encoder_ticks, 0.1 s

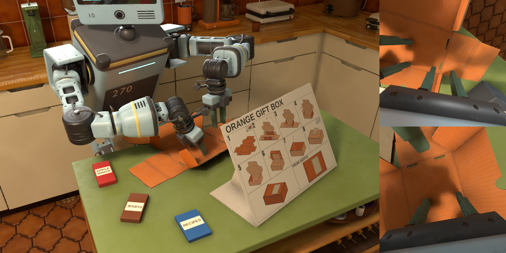R joints 110 22 -83 91 92 -70 -24, 525 13 18, 0 43 -90, 100 1 0, 64. L joints 124 32 -89 102 -90 91 -105, 515 125 79, 10 1 -99, -9 100 0, 34. Torso joints 386. Base. Camera 1363 -688 762, -67 53 -51, 63 77 -2
3294,2299,1099,3078,3094,1253,1774,64,3461,2410,1034,3208,1025,3086,857,34,386,0,0,2048

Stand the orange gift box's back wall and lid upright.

3286,2294,1088,3068,3081,1258,1778,64,3510,2415,1047,3211,1099,3127,1059,34,384,0,0,2048
